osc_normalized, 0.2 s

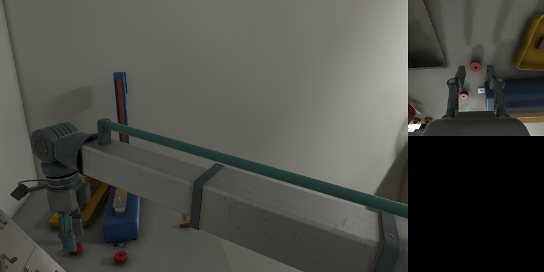R 750 -535 43, 0 0 -100, -5 -100 0, 45. Base. Camera 556 68 458, -17 -94 -30, -98 18 -1

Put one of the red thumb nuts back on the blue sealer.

[0.001, 0.000, -0.074, 0.000, 0.000, 0.000, 0.06, 0.000, 0.000, 0.000]
